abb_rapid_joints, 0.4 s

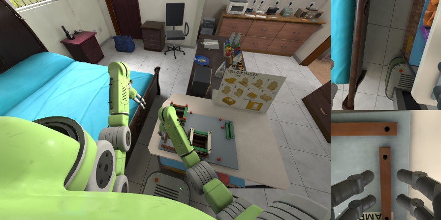R joints -42 -2 44 65 130 135 81, 402 96 54, 0 0 -100, -2 100 0, 28, tips 18 -22 146, 18 22 147, -18 22 146, -18 -21 146. L joints 21 -16 96 36 115 154 -166, 470 347 214, 0 0 -100, 18 -98 0, 126, tips 18 74 147, 18 -74 147, -18 -74 147, -18 74 147. Torso joints 739. Base. Camera 103 21 776, 56 16 -81, 27 -96 0
T_ROB_R: MoveAbsJ [-42.5,-2.5,43.9,64.8,129.6,135.1,81.1], vmax, fine, tool0;
T_ROB_R: g_MoveTo 27.7;
T_ROB_R: Set_thumb [18.2,-21.8,146.2];
T_ROB_R: Set_index [18.4,21.8,146.6];
T_ROB_R: Set_middle [-18.4,21.6,146.4];
T_ROB_R: Set_ring [-18.4,-21.4,146.2];
T_ROB_L: MoveAbsJ [21.0,-16.5,96.1,35.6,114.7,154.1,-165.7], vmax, fine, tool0;
T_ROB_L: g_MoveTo 126.1;
T_ROB_L: Set_thumb [18.4,74.0,146.6];
T_ROB_L: Set_index [18.4,-74.1,146.5];
T_ROB_L: Set_middle [-18.4,-74.1,146.5];
T_ROB_L: Set_ring [-18.4,74.1,146.5];
Set_torso [739.0];
Set_base [0.0,0.0,0.0];

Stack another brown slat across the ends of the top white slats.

T_ROB_R: MoveAbsJ [-41.9,-0.6,41.3,64.1,131.6,132.3,82.5], vmax, fine, tool0;
T_ROB_R: g_MoveTo 27.6;
T_ROB_R: Set_thumb [18.2,-21.1,146.2];
T_ROB_R: Set_index [18.4,21.6,146.6];
T_ROB_R: Set_middle [-18.4,21.7,146.3];
T_ROB_R: Set_ring [-18.4,-21.0,146.2];
T_ROB_L: MoveAbsJ [21.0,-16.3,96.0,35.5,114.8,154.1,-165.7], vmax, fine, tool0;
Set_base [0.1,0.0,0.0];
